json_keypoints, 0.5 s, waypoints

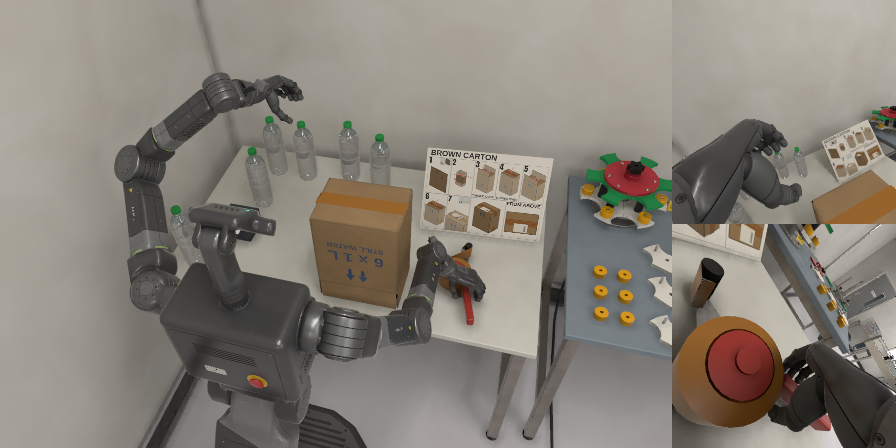R 528 -460 764, -17 -13 -98, 33 -94 6, 49, tips 14 15 124, 21 80 125, 4 78 125, -13 76 122, -28 79 110. L 518 44 1426, 26 -45 -85, -95 3 -31, 58, tips 15 -10 124, 21 -83 125, 4 -83 125, -12 -84 122, -27 -86 109. Base. Camera -555 -462 2228, 64 25 -73, 29 -95 -7
{"right": {"points": [548.0, -444.7, 881.8, 516.2, -427.3, 762.3, 539.1, -492.1, 766.7], "thumb": [14.3, 14.8, 124.0], "index": [21.3, 79.7, 125.3], "middle": [4.4, 77.7, 124.9], "ring": [-12.6, 76.0, 121.7], "little": [-28.5, 78.5, 109.6]}, "left": {"points": [487.1, 98.5, 1528.5, 481.4, 45.7, 1414.0, 555.5, 42.9, 1438.2], "thumb": [14.8, -10.3, 124.1], "index": [20.9, -83.1, 125.2], "middle": [4.1, -83.2, 125.0], "ring": [-12.2, -84.3, 121.7], "little": [-27.2, -85.9, 109.0]}, "base": [0.0, 0.0, 0.000]}

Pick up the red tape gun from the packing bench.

{"right": {"points": [548.1, -445.2, 917.4, 516.1, -427.4, 797.9, 539.4, -493.2, 802.3], "thumb": [14.8, 14.6, 124.0], "index": [21.3, 79.3, 125.3], "middle": [4.1, 79.6, 125.2], "ring": [-12.6, 79.1, 121.6], "little": [-28.0, 81.2, 109.5]}, "left": {"points": [487.3, 98.6, 1528.3, 481.5, 45.8, 1413.9, 555.8, 43.1, 1438.1], "thumb": [14.9, -10.0, 124.1], "index": [20.8, -83.3, 125.2], "middle": [4.1, -83.4, 125.1], "ring": [-12.2, -84.1, 121.7], "little": [-27.4, -86.2, 109.0]}}
